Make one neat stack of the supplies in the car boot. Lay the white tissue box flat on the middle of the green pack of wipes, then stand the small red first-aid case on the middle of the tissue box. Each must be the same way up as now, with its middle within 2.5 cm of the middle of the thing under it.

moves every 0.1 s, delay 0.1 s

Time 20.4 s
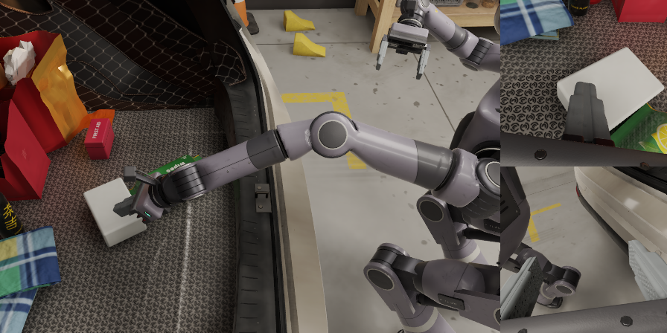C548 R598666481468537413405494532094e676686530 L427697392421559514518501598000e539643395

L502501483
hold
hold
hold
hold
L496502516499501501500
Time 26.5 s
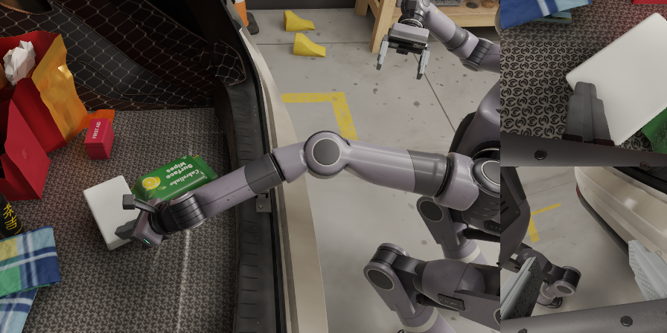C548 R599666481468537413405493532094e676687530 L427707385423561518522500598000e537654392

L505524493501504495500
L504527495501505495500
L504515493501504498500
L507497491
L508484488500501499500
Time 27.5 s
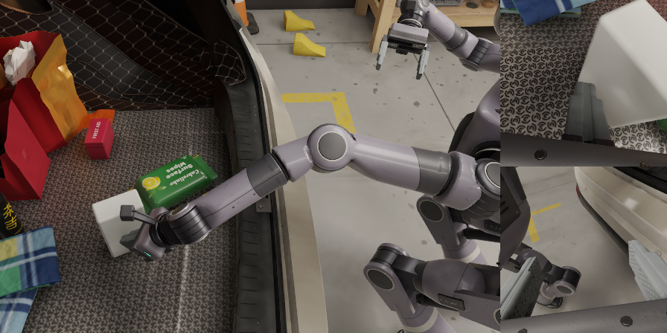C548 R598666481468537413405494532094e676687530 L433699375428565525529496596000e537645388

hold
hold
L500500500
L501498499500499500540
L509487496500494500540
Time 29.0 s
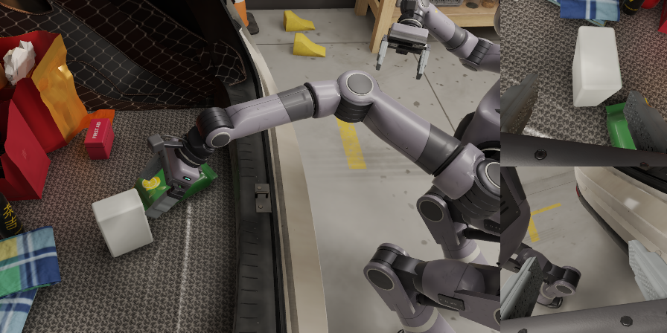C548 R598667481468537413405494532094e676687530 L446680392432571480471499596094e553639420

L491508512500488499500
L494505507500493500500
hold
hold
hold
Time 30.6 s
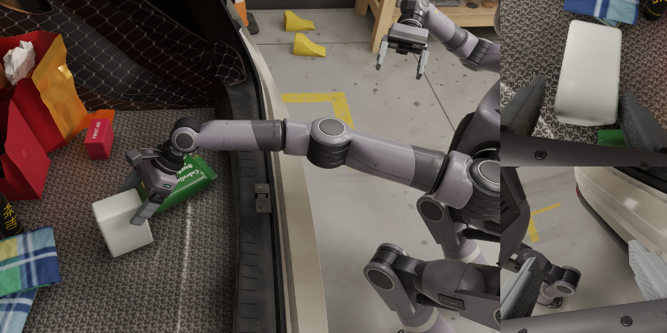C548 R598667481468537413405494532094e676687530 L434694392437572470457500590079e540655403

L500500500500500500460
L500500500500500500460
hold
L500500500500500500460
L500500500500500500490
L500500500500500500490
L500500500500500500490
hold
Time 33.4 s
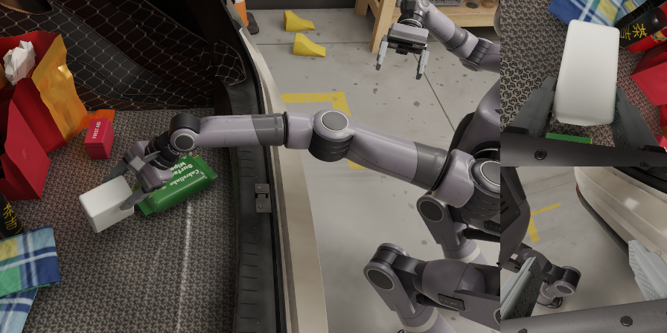C548 R598667481468537413405494532094e676687530 L428684396426566486447456572058e541650404

L496498513516494506500
L496499514516495506500
L497500515517495506500
L498500515517495505500
L498500517517495505500
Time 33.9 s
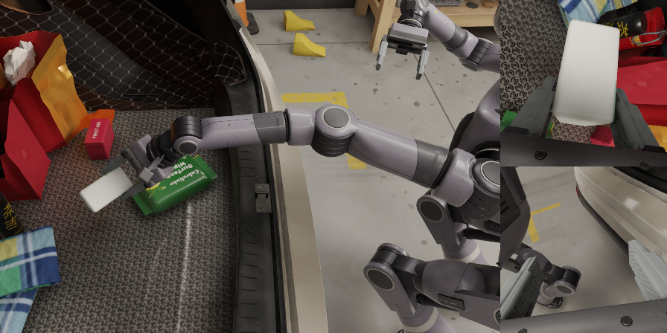C548 R598667481468537413405494532094e676687530 L426683403421561498446431549058e542649406

L498501519517496504500
L499502520517496504500
L499502519517495504500
L499503521517495504500
L499504522517496503500
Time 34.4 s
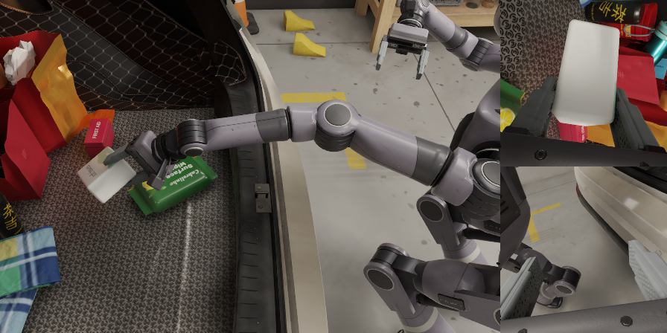C548 R598667481468537413405494532094e676687530 L426684413416554509449416518058e544649409

L500504522517496503500
L500503523517495503500
L500504524517495503500
L500504525518496503500
L500504525517496503500
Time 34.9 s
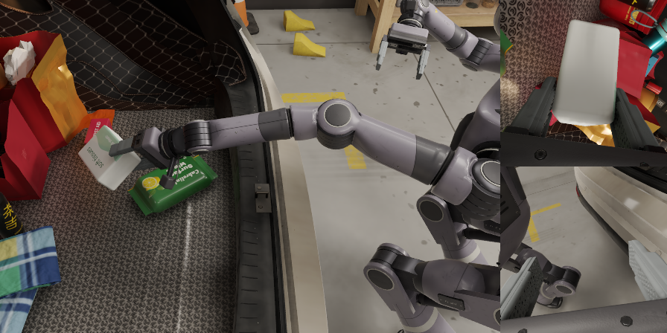C548 R598667481468537413405494532094e676687530 L426686425412545518453413486058e545651412

L500503526517495503500
L499502523515496503500
L499500518511497503500
L499499509506499502500
L500499504502500501500
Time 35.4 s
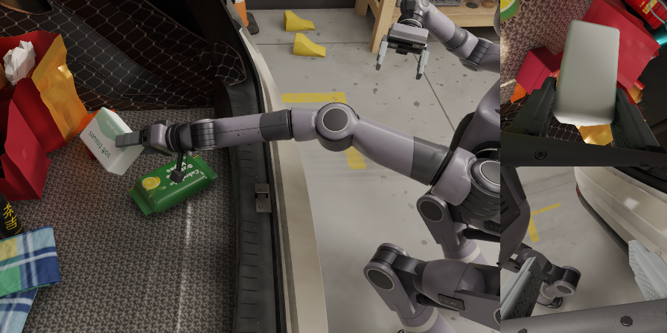C548 R598667481468537413405494532094e676687530 L426687437409535523459419458058e546655413

hold
hold
L496503501500500499500
L493504502501499499500
L492506501501499499500
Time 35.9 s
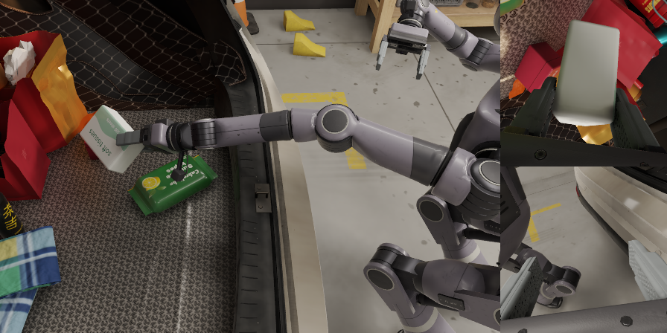C548 R598667481468537413405494532094e676687530 L425688438409535523458420456058e545656412

L495509502
L498511501
L500508504501500500500
L503503506500501499500
L506498506499502496500
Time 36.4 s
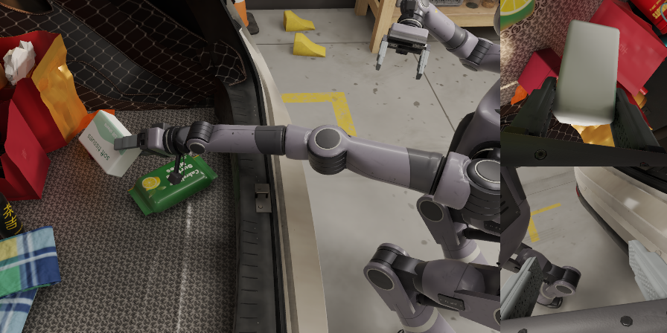C548 R598667481468537413405494532094e676687530 L424693440410536523457421456058e542664406

L509493509498502493500
L511491510497502492500
L511491510497503492500
L511492511497503493500
L510493512497502494500
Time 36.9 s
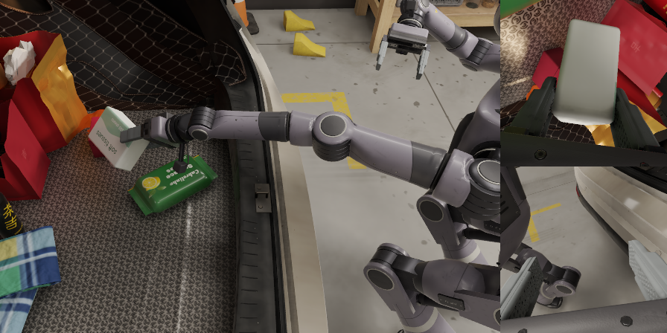C548 R598667481468537413405494532094e676687530 L428690444415547524447425461059e544657411

L510495514498503495500
L510496514499503497500
L510498515500503499500
L510498515500502500500
L509497514500502500500
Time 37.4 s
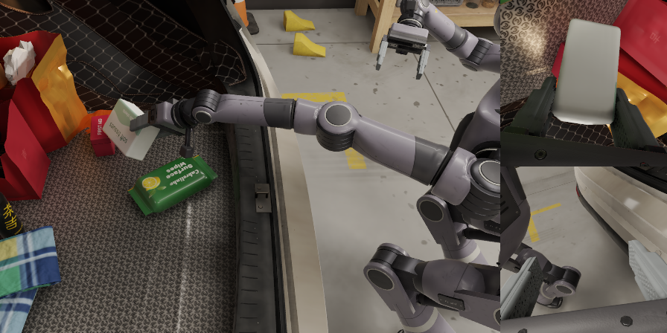C548 R598667481468537413405494532094e676687530 L434688451421555527439428467058e547654415

L508495513499503501500
L505488507497502502500
L501481501494501503500
L495481498490502506500
L491488496487502509500
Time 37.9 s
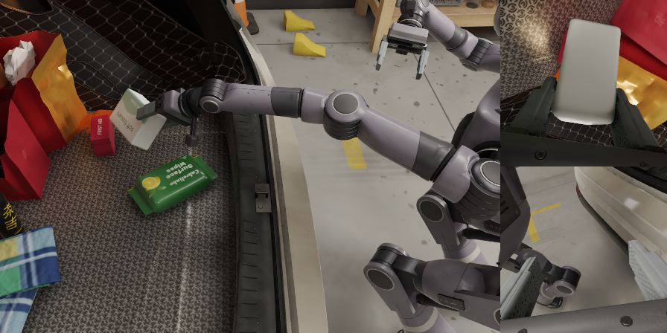C548 R598667481468537413405494532094e676687530 L438682456420554527440425473058e550651419

L490496495486502510500
L492500497487502510500
L493502497488501509500
L495502498491501508500
hold
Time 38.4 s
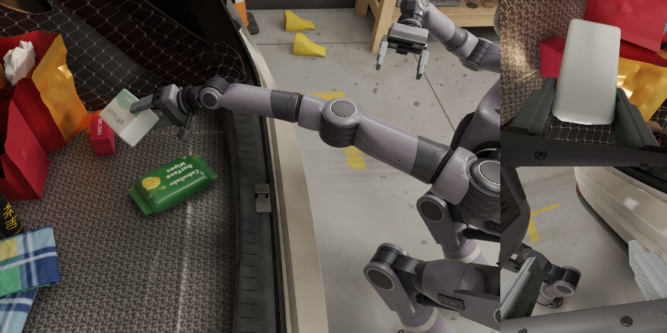C548 R598667481468537413405494532094e676687530 L434680454413546518452413493058e548655417

hold
L500499500500500500500
hold
hold
L498501496505499499500
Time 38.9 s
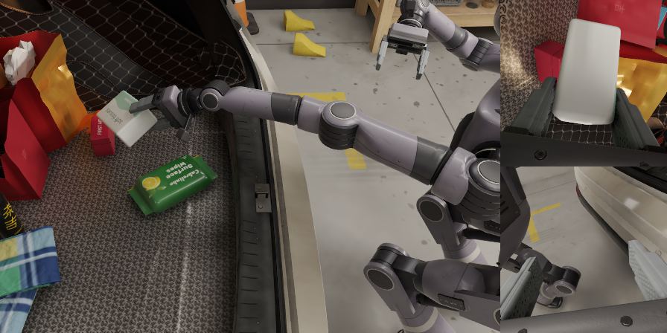C548 R598667481468537413405494532094e676687530 L433681454411543516457410498058e549656418

L496502492510498497500
L495502488513497495500
L495502488515497494500
L494503487516496494500
L494504487516496494500
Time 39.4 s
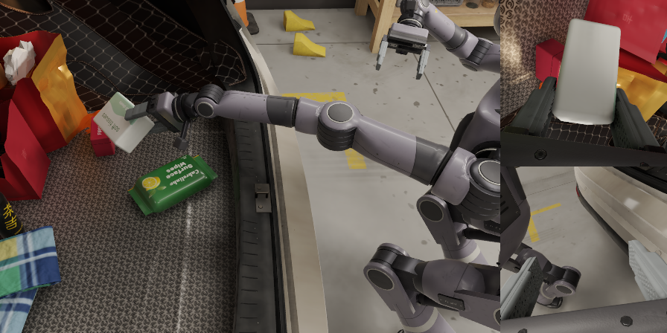C548 R598667481468537413405494532094e676687530 L431681449414546521451415481058e547655415

L494503487515497494500
L494503488516497494500
L495505489516497495500
L495508490516497495500
L495513490516498496500
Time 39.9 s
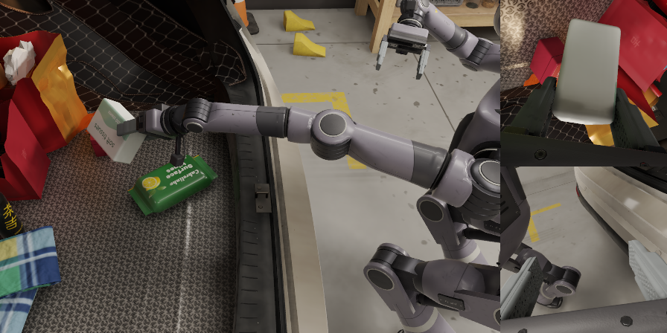C548 R598667481468537413405494532094e676687530 L428684443417549529444430457058e542654407

L496518491516498497500
L497517494515498498500
L498516495512499498500
L499514496509499499500
L500512497506499499500
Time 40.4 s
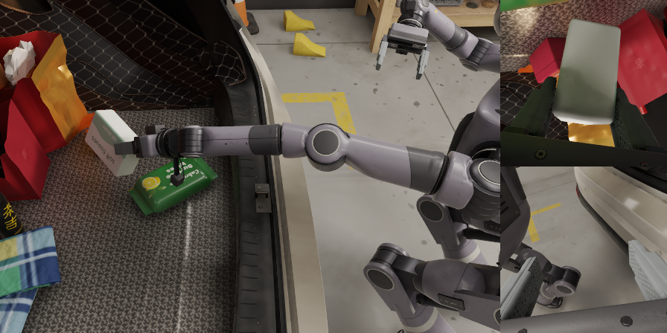C548 R598667481468537413405494532094e676687530 L425692438420544540441451436058e539658401

L500511499505500499500
L500511499504500500500
hold
L500501501501500500500
hold
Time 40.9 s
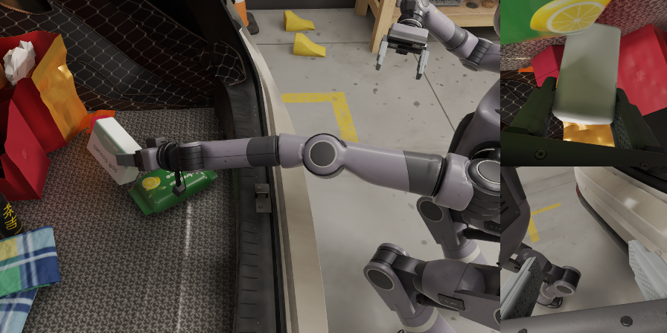C548 R598667481468537413405494532094e676687530 L425698437420542543441457431058e539661399

hold
L502498504
L503497507499501500500
L504495509498502499500
L503494506497502498500
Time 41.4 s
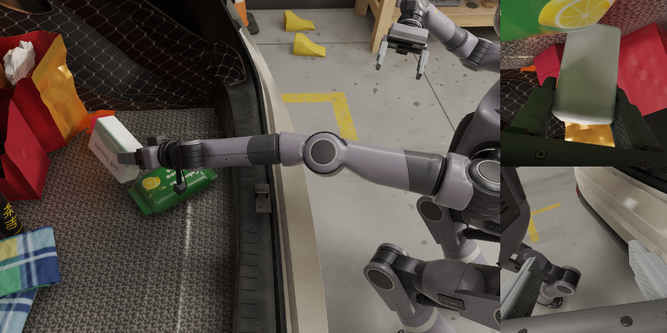C548 R598667481468537413405494532094e676687530 L426697439420542543440458432058e539661400

L504493507497502498500
L504494508497502498500
L504495508497503499500
L504497508496503500500
L504497509496503500500
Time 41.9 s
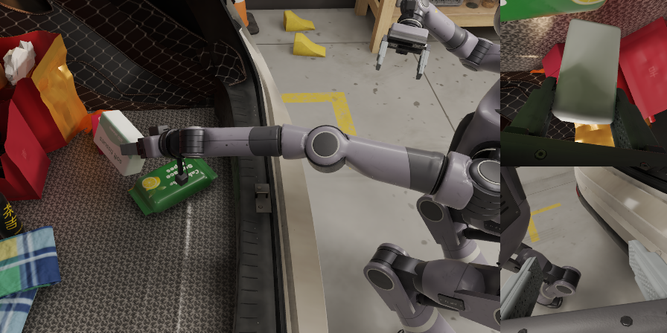C548 R598667481468537413405494532094e676687530 L428694442424548543436455437058e540659402

L504496508497503500500
L502498505
hold
L500500500500501501500
hold
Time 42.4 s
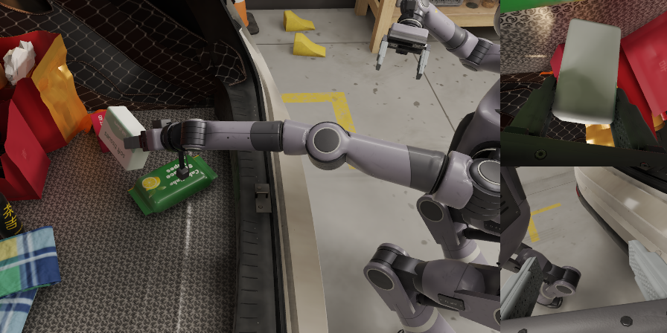C548 R598667481468537413405494532094e676687530 L430694446425550544434453442058e540658403

L500499500500500500500
hold
hold
L505493500501499498500
L512489501503499495500
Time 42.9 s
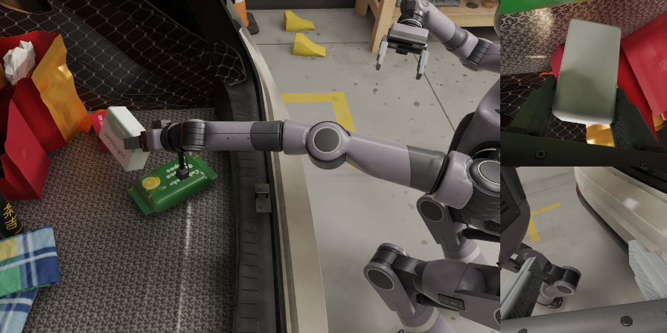C548 R598667481468537413405494532094e676687530 L430694445426550544434453442058e540658403

L515489508506498491500
L514496512508497487500
L514499516508497485500
L515501518508497485500
L516510519508497485500
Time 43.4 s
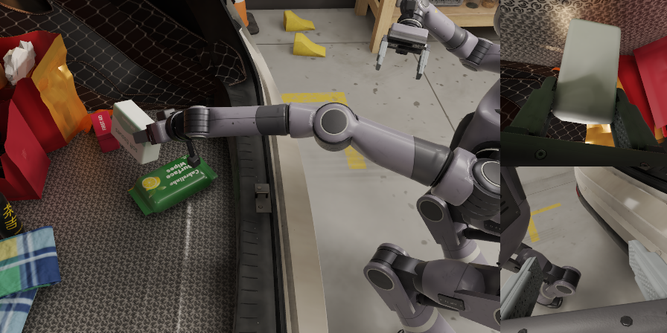C548 R598667481468537413405494532094e676687530 L437690450434559547429472435058e543650409

L518518521508497487500
L517522520507498489500
L515521518506498490500
L509520509503499494500
L503518504501500498500
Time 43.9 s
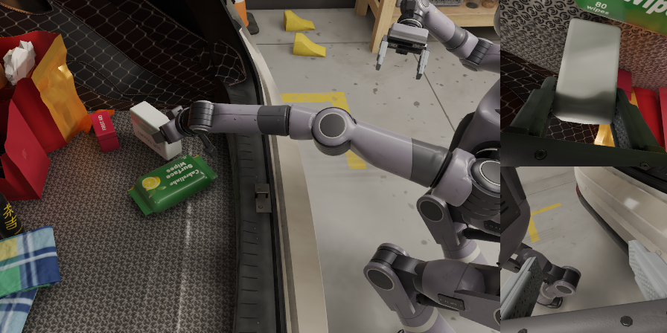C548 R598667481468537413405494532094e676687530 L446699460448568552429498430058e544655410

L500513501
L499509499
L500503500
hold
hold
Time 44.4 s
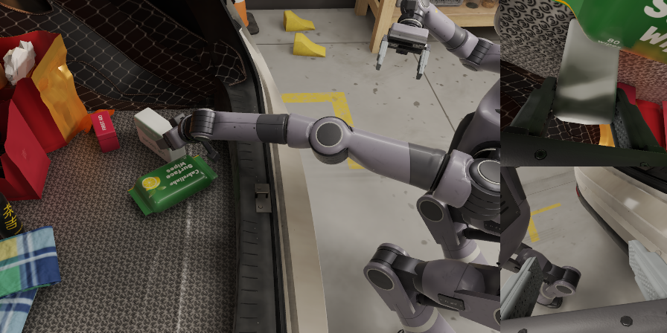C548 R598667481468537413405494532094e676687530 L447705461448568553429500430058e543659408

L501502499499500499510
hold
hold
hold
hold
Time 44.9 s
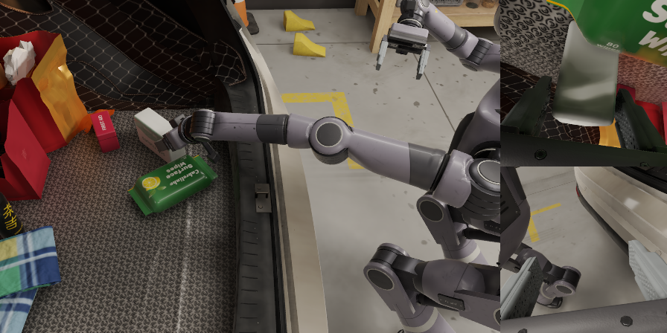C548 R598667481468537413405494532094e676687530 L447706461449568552429500430068e543659408

L500499500
hold
hold
L500499500
L502496498
L504493496
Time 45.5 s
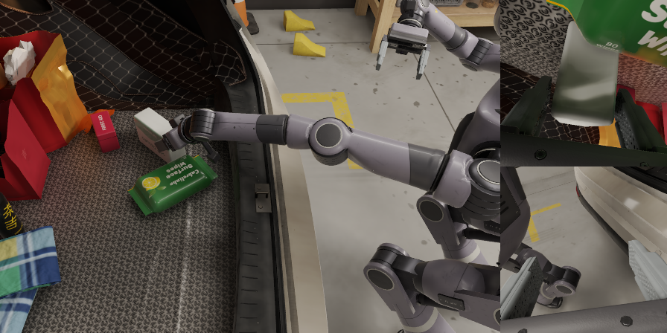C548 R598667481468537413405494532094e676687530 L447706461449569552429500430068e543659408

L506491497
L505492496
L504495498
hold
hold
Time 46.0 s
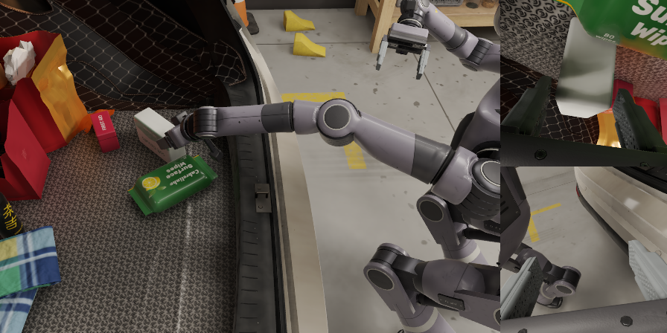C548 R598667481468537413405494532094e676687530 L449702459449568552429500430068e547652414

L499500499
L499500499500500500460
L500500500500500500460
L500500500500500500460
hold
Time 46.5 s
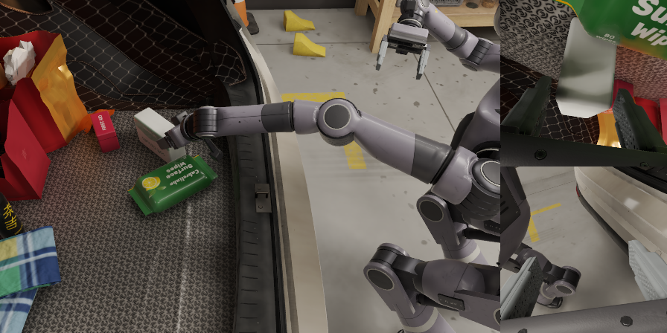C548 R598667481468537413405494532094e676687530 L449702459449568552429500430068e547652414

L500500500500500500460
L500500500500500500490
L500500500500500500490
L500500500500500500490
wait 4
Le500503502
Le502507504
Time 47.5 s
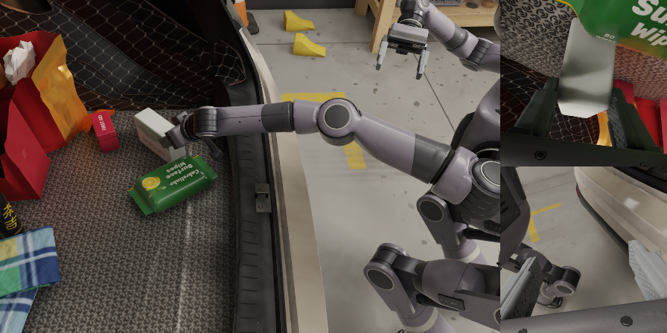C548 R598667481468537413405494532094e676687530 L449702459449568552429500430054e547652414

hold
L499499500e502508503
Le502508504
L500499501499502503500
L499499499497505506500e503503505
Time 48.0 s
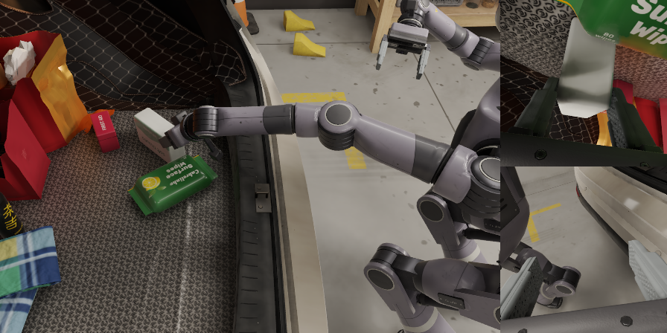C548 R598667481468537413405494532094e676686530 L449702459449569552428500430054e547655416

L498498498494508509500
L497498497492509511500
L496498497491509512500
L497498497491510512500
L497497497491510512500
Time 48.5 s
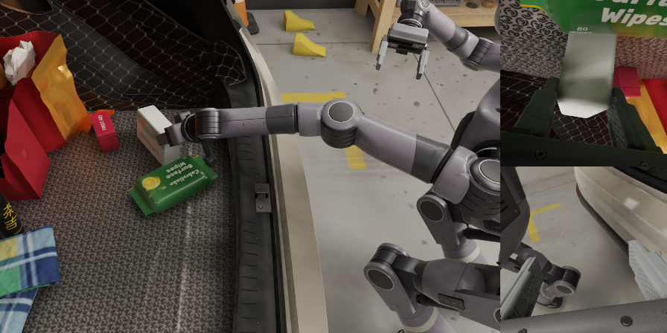C548 R598667481468537413405494532094e676686530 L448701458445565552421478444054e549656418

L497496497491510512500
L497496498491509512500
L497496498491509512500
L497496497491509512500
L496495496491508512500
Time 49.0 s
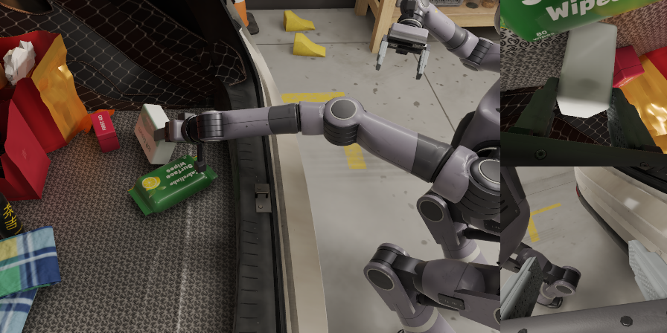C548 R598667481468537413405494532094e676686530 L446699456440561552420452464054e550656420

L496493495491507513500
L496491493491507514500
L495487491492505515500
L495484488493503516500
L494481488493501516500
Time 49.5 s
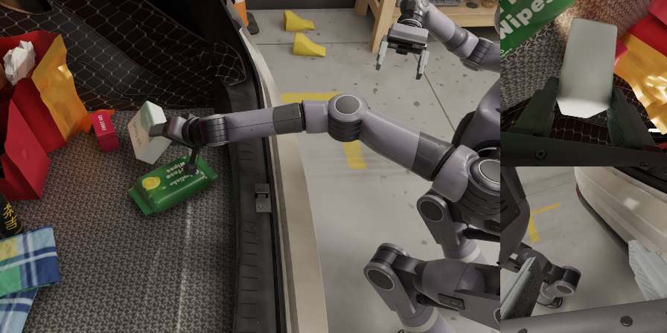C548 R598667481468537413405494532094e676686530 L444695452431552550433428483054e553656423

L491480486493498516500
L487481488494496516500
L481482490494493515500
L477486495494492512500
L476492499493493508500
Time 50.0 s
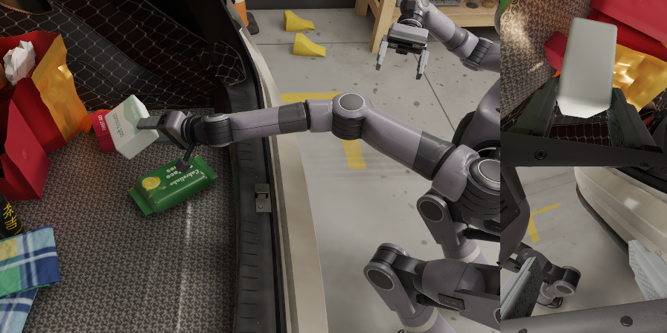C548 R598667481468537413405494532094e676686530 L436685447415536539457410489054e555657425

L479497501495494504500
L485499503497496502500e484504481
L488498504499498501500e485506480
L489499504499498501500e483509476
L491500503499498501500
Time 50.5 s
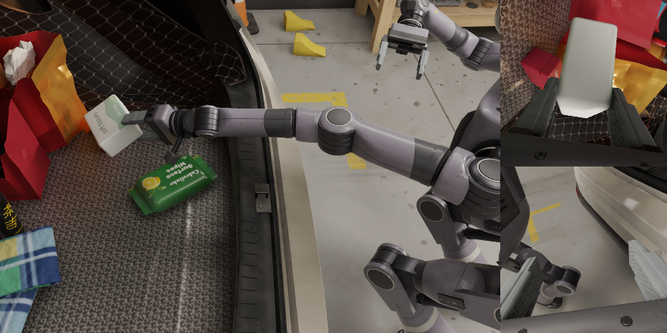C548 R598667481468537413405494532094e676686530 L427684448410533529463407492054e548659416

L496501502500499501500
hold
hold
hold
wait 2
L499499500
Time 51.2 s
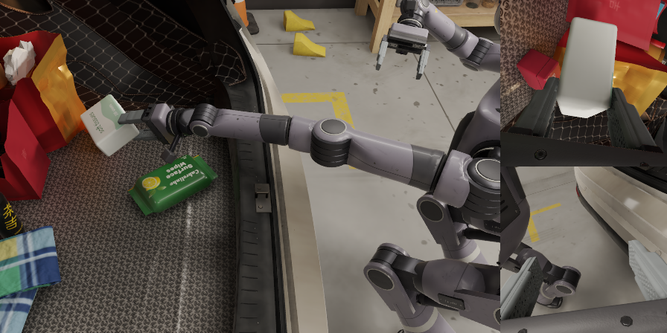C548 R598667481468537413405494532094e676686530 L426684448410533527464407492054e544661409

hold
L500499500
hold
hold
L500508500500500501500
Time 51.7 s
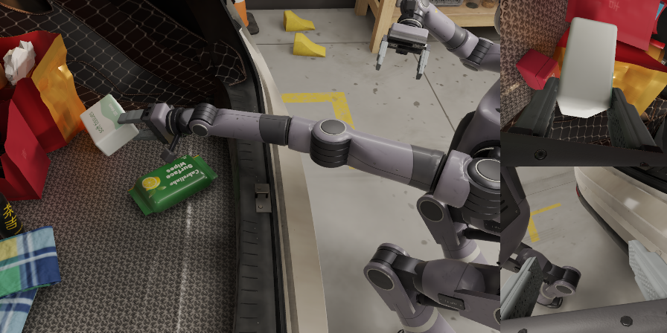C548 R598667481468537413405494532094e676686530 L426684448410533527464407492054e543661409

L501516500500500502500
L501517500501500502500
L501512500
L500507499
L500504499500500499500
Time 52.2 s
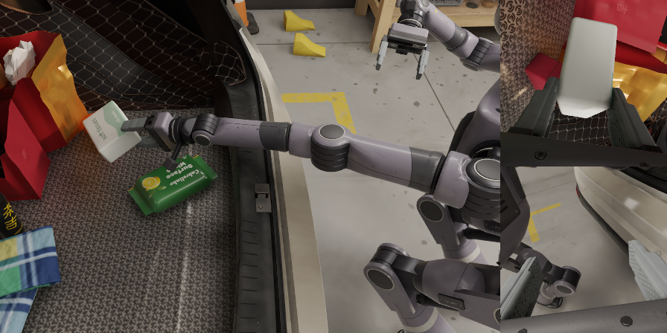C548 R598667481468537413405494532094e676686530 L426690448409531528466407491054e544665409

L502500500500500497500
L503496501500499494500
L505492502500498490500
L507490501500498488500
L509490501501498487500
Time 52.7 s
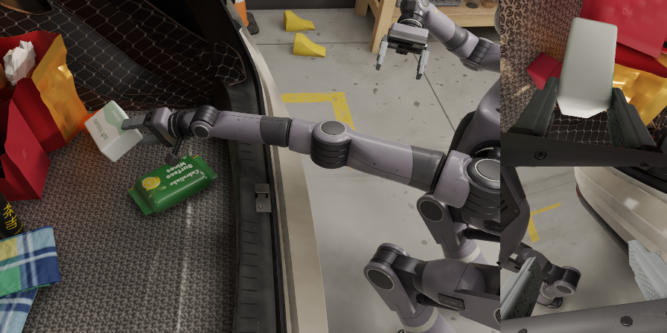C548 R598667481468537413405494532094e676686530 L427688448412539526457410490054e544663409

L511491503502498488500
L514495503502497491500
L517498504503498494500
L518501504504499496500
L518502504504499497500
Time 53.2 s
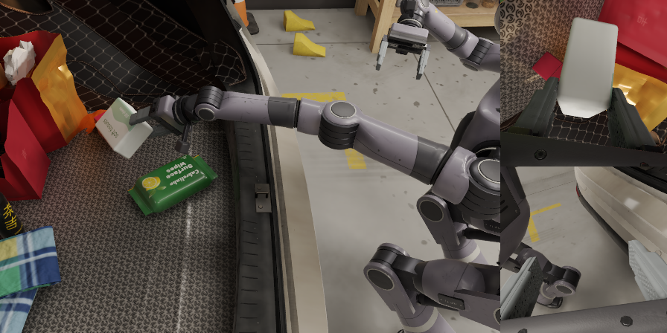C548 R598667481468537413405494532094e676686530 L434684450418552524444419484054e548656417

L518502505504499497500
L517502505503499497500e516492517
L510502503e508492508
L504502502500500499500e501496502
L500501500e498499499
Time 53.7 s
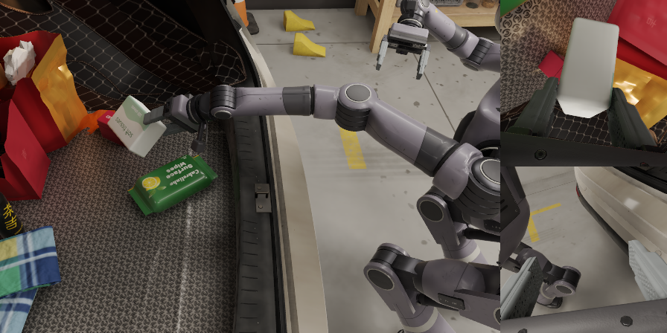C548 R598667481468537413405494532094e676686530 L442685451419552525443421478055e558652428

Le499500499
hold
L500501500
L500500500500501500500
L499495501497503502500
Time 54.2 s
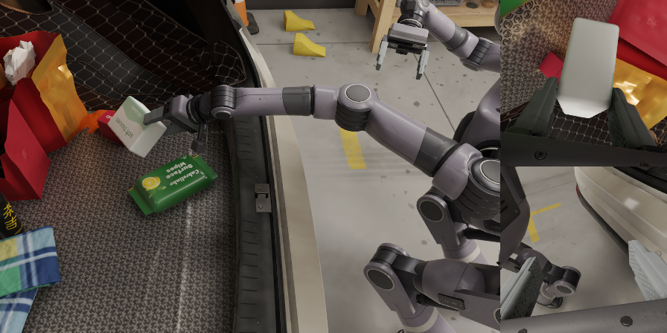C548 R598667481468537413405494532094e676686530 L442685451419553525442421478055e558653428

L499489501493506505500
L498486502490508508500
L498487503489509510500
L498490504488510510500
L498491506488510510500
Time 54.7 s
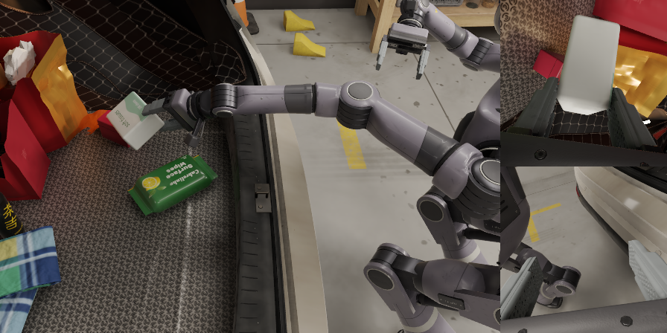C548 R598667481468537413405494532094e676686530 L441680453416547528451413499054e559652428

L498493508488509510500
L498494510488509510500
L498495511488510510500
L498496511488510510500
L498498511488509510500
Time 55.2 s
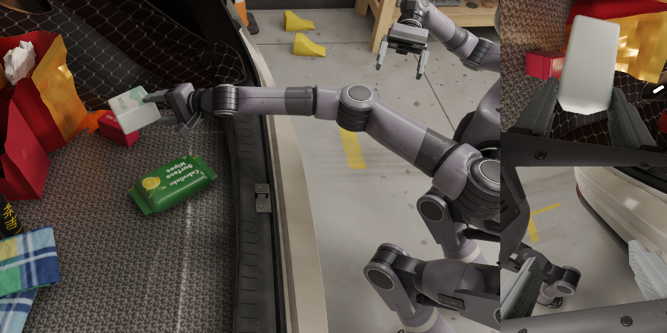C548 R598667481468537413405494532094e676686530 L440677457414538534470408526054e559654429

L498499511488509510500
L498500512488509510500
L497500513488509510500
L497500514488509510500
L497500513488509510500
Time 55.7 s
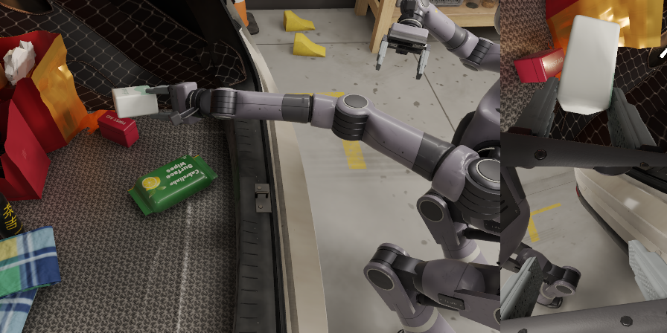C548 R598667481468537413405494532094e676686530 L439677464414531541494414550054e557659427

L496501512487509509500
L496502512486508508500
L496506511486508508500
L496509511487508508500
L496510508489507507500
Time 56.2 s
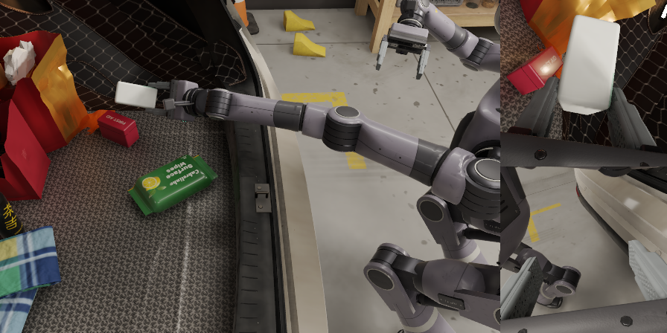C548 R598667481468537413405494532094e676686530 L437680471417528548516430570054e552663422

L498509507491505506500
L499505504495503503500
hold
hold
hold
